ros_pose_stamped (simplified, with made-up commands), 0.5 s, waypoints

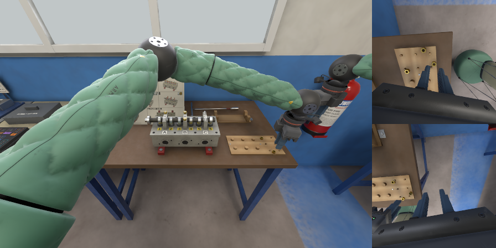R 653 -562 152, 0 0 -100, 14 -99 0, 28. L 571 -405 67, 0 0 -100, -96 29 0, 21. Base. Head 0 39. Camera 147 -9 532, 77 0 -64, 0 -100 -1
right_pose: {position: {x: 0.6529, y: -0.5624, z: 0.1524}, orientation: {x: 0.997, y: 0.072, z: -0.001, w: 0.001}}
right_gripper: {position: 0.0278}
left_pose: {position: {x: 0.5713, y: -0.4049, z: 0.0673}, orientation: {x: -0.594, y: 0.805, z: 0.000, w: 0.001}}
left_gripper: {position: 0.0207}
base: {forward: 0.0000, left: 0.0000, turn_left: 0.000}
head: {pan: 0.000, tilt: 0.682}

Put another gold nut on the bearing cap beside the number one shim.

right_pose: {position: {x: 0.6530, y: -0.5624, z: 0.1523}, orientation: {x: 0.997, y: 0.072, z: -0.001, w: 0.000}}
left_pose: {position: {x: 0.5716, y: -0.4047, z: 0.0561}, orientation: {x: -0.534, y: 0.845, z: 0.001, w: 0.001}}
base: {forward: 0.0000, left: 0.0001, turn_left: 0.000}
